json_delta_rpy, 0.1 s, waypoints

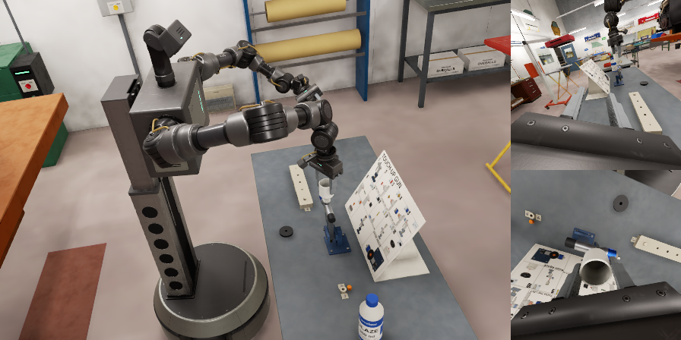R 563 -224 965, 0 0 -100, -63 78 0, 49. L 570 308 968, 27 -96 1, -85 -24 -47, 41. Base. Camera 482 -1408 1967, -10 79 -61, 99 3 -12

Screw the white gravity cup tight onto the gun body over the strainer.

{"right": {"position": {"x": 0.4, "y": 0.2, "z": 0.4}, "rotation": {"roll": 0.0, "pitch": 0.1, "yaw": -28.6}, "grip": 0.39}, "left": {"position": {"x": 0.5, "y": -0.2, "z": 0.0}, "rotation": {"roll": 0.1, "pitch": 0.3, "yaw": -0.2}}, "base": {"forward": -0.1, "left": 0.0, "turn_left": 0.0}}
